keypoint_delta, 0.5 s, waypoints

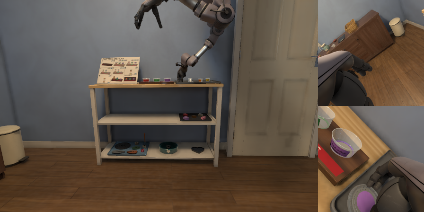R 197 89 1563, 1 100 2, -20 -2 98, 52, tips 15 12 125, 23 77 125, 5 82 125, -12 42 57, -28 39 52. L -46 -228 924, 0 100 0, 100 0 -2, 96, tips 15 12 123, 26 -105 124, 5 -106 125, -16 -106 122, -40 -102 103. Base. Camera 913, 0 20 98, 100 2 0

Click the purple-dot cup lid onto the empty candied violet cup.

R500486500495500515503501487t501512499i500495499m500495499r500500499l500500500 L500500500 B500500500
